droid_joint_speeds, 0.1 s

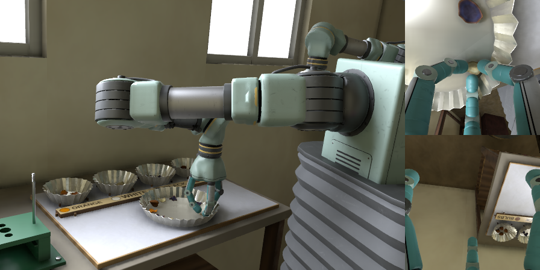R joints 103 23 -84 104 -117 121 132, 448 -64 258, 0 0 -100, 0 100 0, 142, tips 0 -82 147, 71 41 147, -71 41 147. L joints 75 67 -97 135 -138 96 -25, 328 295 32, 0 0 -100, 41 -91 0, 15, tips 0 16 145, 13 -8 145, -13 -8 145. Torso joints 346. Base. Camera -560 646 468, 91 -33 -24, -32 -94 9

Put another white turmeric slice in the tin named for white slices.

[0.00, 0.00, 0.00, 0.00, 0.00, 0.00, 0.00, 0.00, 0.000, 0.000, 0.000, 0.000, 0.000, 0.000, 0.000, 0.000, 0.000, 0.00, 0.00, 0.00, 0.00, 0.00, 0.00, 0.00, 0.85, 0.000, 0.045, 0.010, 0.047, -0.030, 0.026, -0.064, -0.032, 0.024, 0.000, 0.000, 0.000, 0.00]
